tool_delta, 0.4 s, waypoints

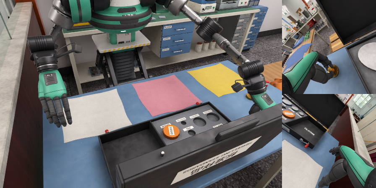R -251 417 453, 1 100 0, 41 0 -91, 96, tips 15 -12 123, 21 106 124, 4 106 125, -13 107 122, -28 104 102. L 442 515 472, 1 100 0, -59 1 81, 9, tips 15 -34 124, 24 -59 125, 6 -57 125, -10 -40 59, -21 -40 54. Base. Camera 546, 0 61 79, 100 -1 0

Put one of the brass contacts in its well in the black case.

R500500500500499500500t500500500 L501500480500501501491t501488496i498508498m500504498r500499497l500499498 B500500500
